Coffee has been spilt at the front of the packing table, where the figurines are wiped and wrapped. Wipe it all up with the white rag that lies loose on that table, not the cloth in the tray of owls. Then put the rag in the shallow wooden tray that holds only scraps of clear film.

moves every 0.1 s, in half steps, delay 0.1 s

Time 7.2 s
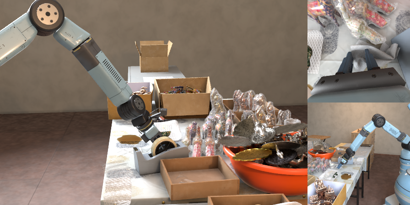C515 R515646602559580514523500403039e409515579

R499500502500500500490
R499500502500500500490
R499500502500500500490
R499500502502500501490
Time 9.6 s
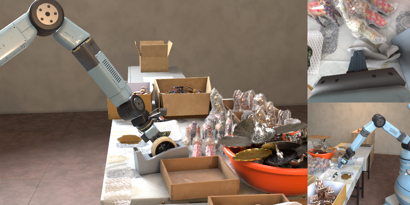C515 R515646602559579513523499403002e409515580

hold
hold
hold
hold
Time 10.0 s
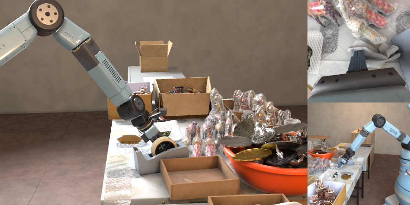C515 R515646602559579513523499403002e409515580

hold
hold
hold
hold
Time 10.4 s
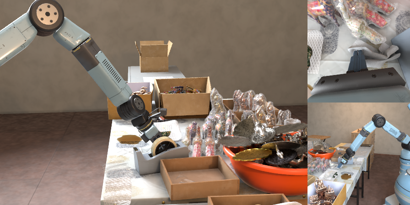C515 R515646602559579513523499403002e409515580

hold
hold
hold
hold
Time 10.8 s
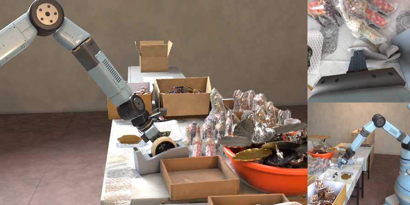C515 R515646602559579513523499403002e409515580

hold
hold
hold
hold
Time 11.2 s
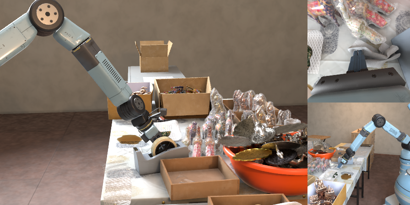C515 R515646602559579513523499403002e409515580

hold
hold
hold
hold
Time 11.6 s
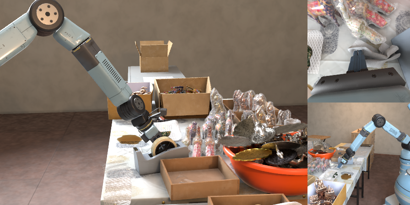C515 R515646602559579513523499403002e409515580

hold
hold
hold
R499486504
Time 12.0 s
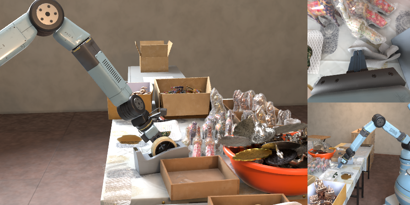C515 R515646602559579513523499403002e409515580

R498470509
R497450513
R494440516
R488434519
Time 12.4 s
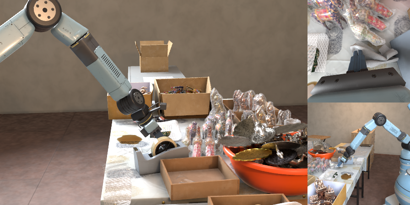C515 R514639604559579513523500403002e408511578

R482436521500498500500
R469440526502494501500
R459446531502488501500
R444452536499482502500
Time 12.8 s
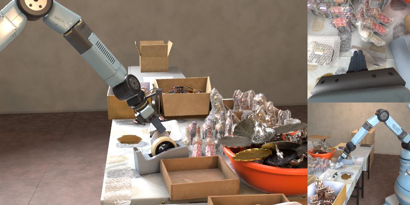C515 R509626609558580516526500403002e402502573

R431458546499478502500
R425462546500478500500
R424466545500480500500
R428466543499480502500
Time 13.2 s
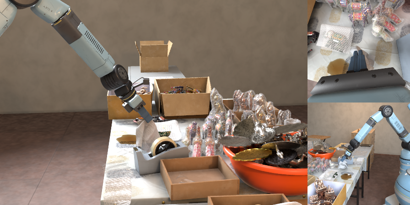C515 R495618618555580524540500408002e395493568

R439470537500482503500
R453478526500486503500
R467486519500492500500
R482490511500496500500
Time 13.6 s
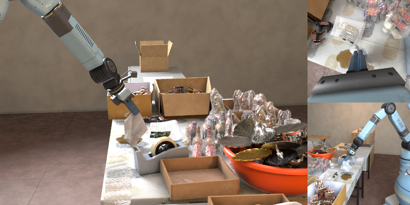C515 R483613624551580530550500414002e389486564

hold
hold
hold
hold
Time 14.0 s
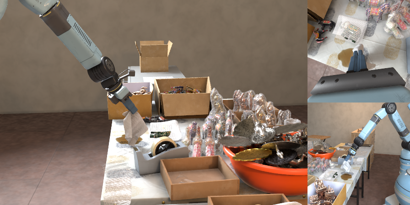C515 R481612625551580530551500414002e388485563

hold
hold
R498510509
R496524520
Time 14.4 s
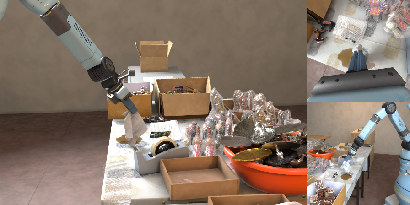C515 R482612625551580530551500414002e388485563

R492538530
R491544535
R488546540
R490542542
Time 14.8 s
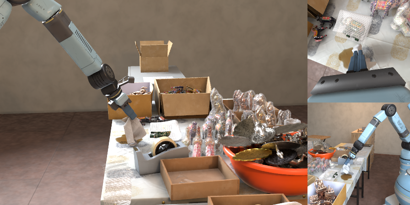C515 R480621632551581530551500414002e387490573

R490542542
R489542543
R489540543
R487540542
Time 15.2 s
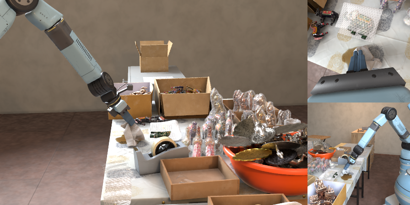C515 R478631641551581530551500414002e386498586

R487540542
R489538543
R490540542
R490538542
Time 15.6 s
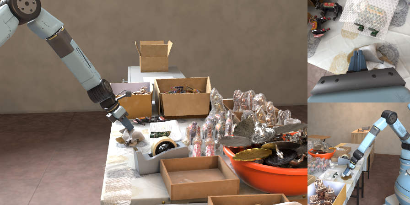C515 R475640650551581530551500414002e384506597

R489532533
R493522526
R495512514
R499502504
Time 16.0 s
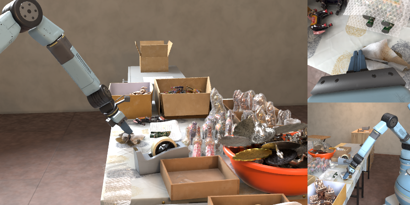C515 R474646657551580530551500414002e382513604

hold
hold
R499486502
R498466499
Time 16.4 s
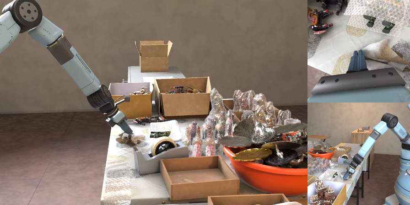C515 R474646657551580530551500414002e381513605

R498438496
R497422497
R497412497
R497410495
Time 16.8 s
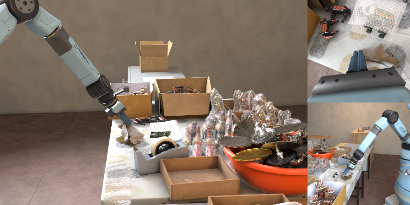C515 R473633657551580530551500414002e381505598

R498418493
R498436490
R502466480
R505494470
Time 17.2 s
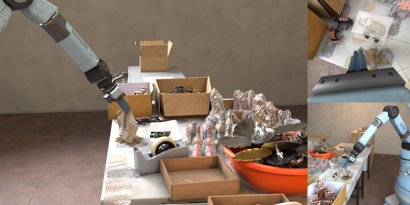C515 R473618654551580530551500414002e381494586

R509520465
R510538461
R512546460
R509546460
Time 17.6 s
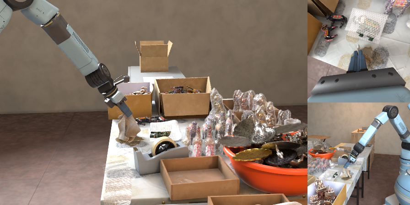C515 R475623647551581530551500414002e383494584

R509546463
R509546463
R510546461
R510546461
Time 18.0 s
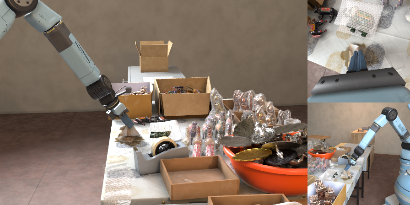C515 R477634638551581530551500414002e384499589

R509546460
R509544460
R509536468
R507526477
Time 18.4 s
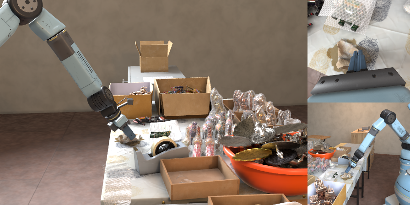C515 R479644630551581530551500414002e386505594

R502514489
R500504494
hold
hold
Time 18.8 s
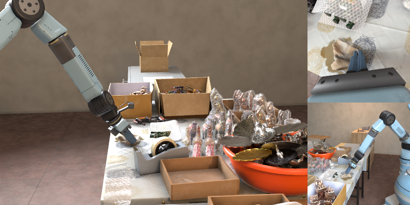C515 R480646628551580531551500414002e387508596

R498486506
R494468513
R490442526
R489424533
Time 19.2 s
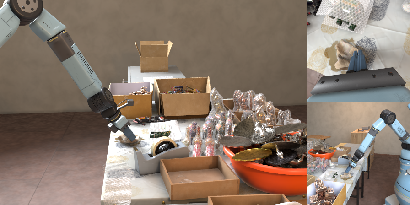C515 R479642630551581530551500414002e387506594

R487410539
R486408541
R487422536
R489444530
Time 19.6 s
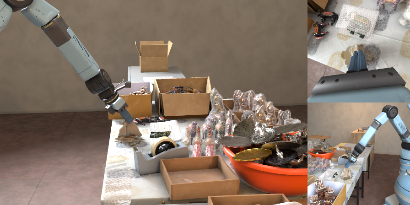C515 R476624638551580530551500414002e383494584

R491476522
R494504516
R496536510
R498554506
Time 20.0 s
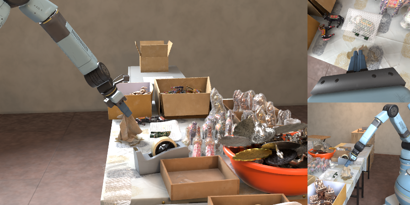C515 R475621642551581530551500414002e383492581

R499568502
R500570500
R500570500
R500566500
